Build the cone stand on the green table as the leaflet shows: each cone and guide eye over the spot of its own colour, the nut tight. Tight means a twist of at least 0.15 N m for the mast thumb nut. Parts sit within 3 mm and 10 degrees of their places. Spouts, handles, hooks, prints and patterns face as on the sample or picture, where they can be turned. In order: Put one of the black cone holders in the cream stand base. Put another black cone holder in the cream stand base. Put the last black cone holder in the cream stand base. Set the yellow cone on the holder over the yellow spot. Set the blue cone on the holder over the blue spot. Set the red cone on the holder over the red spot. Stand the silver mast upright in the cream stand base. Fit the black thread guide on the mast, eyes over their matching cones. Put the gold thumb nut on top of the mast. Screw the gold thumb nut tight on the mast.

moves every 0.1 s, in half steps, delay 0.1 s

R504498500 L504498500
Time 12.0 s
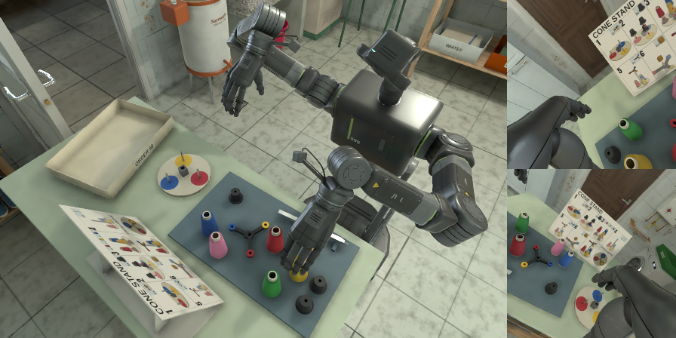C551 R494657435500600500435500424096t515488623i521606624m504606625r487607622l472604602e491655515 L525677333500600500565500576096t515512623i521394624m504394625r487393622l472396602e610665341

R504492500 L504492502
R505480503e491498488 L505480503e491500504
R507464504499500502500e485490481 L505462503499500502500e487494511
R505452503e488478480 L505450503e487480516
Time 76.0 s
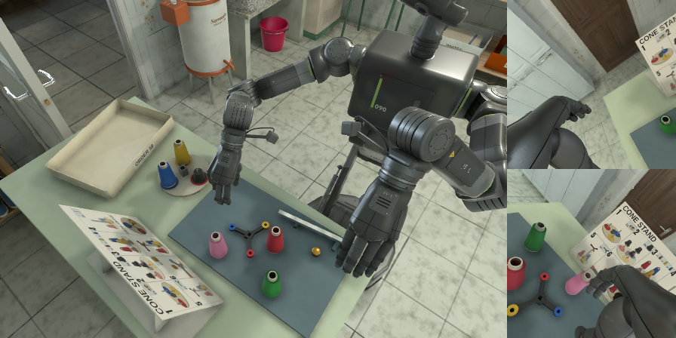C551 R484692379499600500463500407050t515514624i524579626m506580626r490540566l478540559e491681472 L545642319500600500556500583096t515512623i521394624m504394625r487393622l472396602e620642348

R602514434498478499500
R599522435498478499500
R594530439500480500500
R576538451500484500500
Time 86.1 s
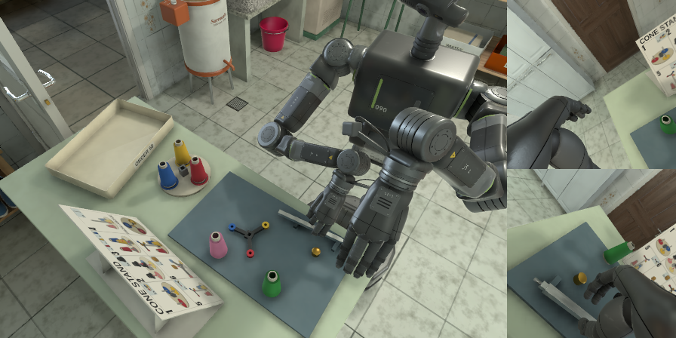C551 R547722370483598506451496413027t515526625i524568625m506568625r490540566l479539559e516703442 L546642319500600500556500583096t515512623i521394624m504394625r487393622l472396602e620642348

hold
R498510503
R495520504501500498500
R495526504
R496524502
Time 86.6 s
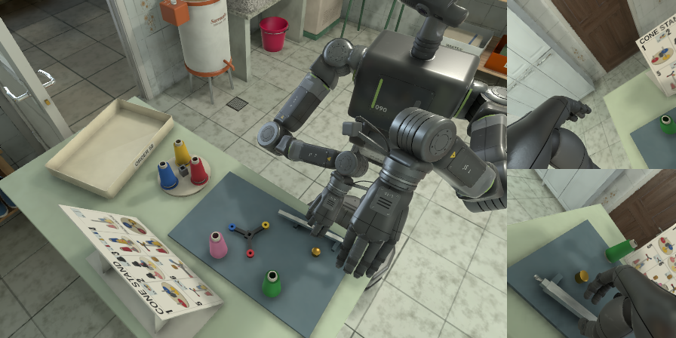C551 R547724370483598506451497413027t515526625i524568625m506568625r490540566l479539559e516704443 L546642319500600500556500583096t515512623i521394624m504394625r487393622l472396602e620642348

R498518503
R499510502
hold
R502500501
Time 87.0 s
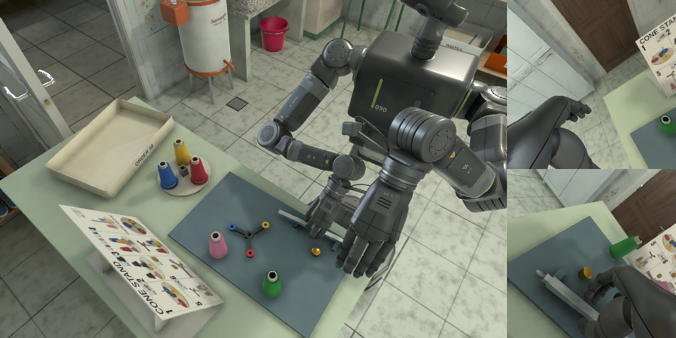C551 R546728370484598506451497413027t515526625i524568625m506568625r490540566l479539559e516705445 L546642319500600500556500583096t515512623i521394624m504394625r487393622l472396602e620642348

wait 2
Rt500506500i500495500m500495500
hold
Rt500506500i500495500m500495500
Rt500505500i500495500m500495500
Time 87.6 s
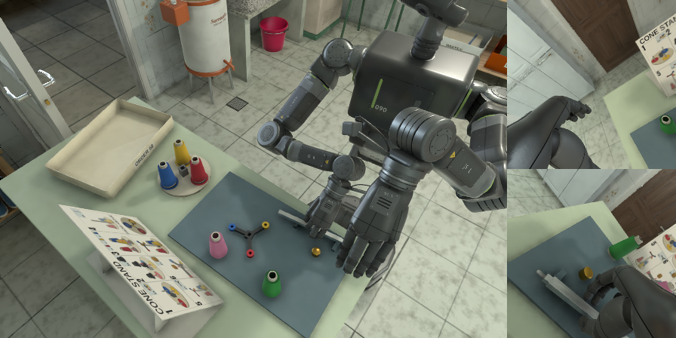C551 R546728370484598506451497413020t515530625i524564625m506564625r490540566l479539559e516705445 L546642319500600500556500583096t515512623i521394624m504394625r487393622l472396602e620642348

Rt500505500i500495500m500495500
Rt500505500i500495500m500495500
Rt500501500i500499500m500499500
Rt501507498i499497499m500498499r500500499
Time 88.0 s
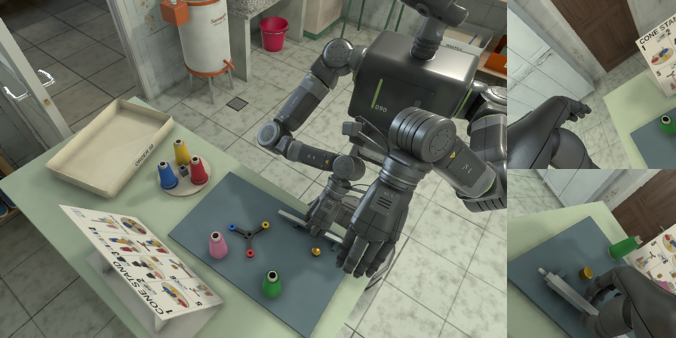C551 R546728370484598506451497413011t515534625i524559626m506559626r490540566l479539559e516705445 L546642319500600500556500583096t515512623i521394624m504394625r487393622l472396602e620642348

Rt501514495i498494498m500495497r500500497l501500498
Rt502518493i498492497m500493496
Rr500500497l501500497
R502490501i499491497m499491497r500500497
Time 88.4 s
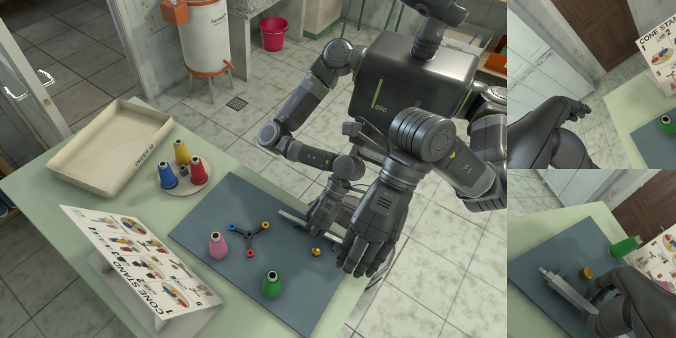C551 R546728370484598506451497413009t515536624i524559626m507559625r490540564l479539558e516705445 L546642319500600500556500583096t515512623i521394624m504394625r487393622l472396602e620642348

R500476503r500500497l501500497
R500454503498500499500t501516495r500500497
R498434503e490474479
R482420509496502495500r500501497l500500498e478468490
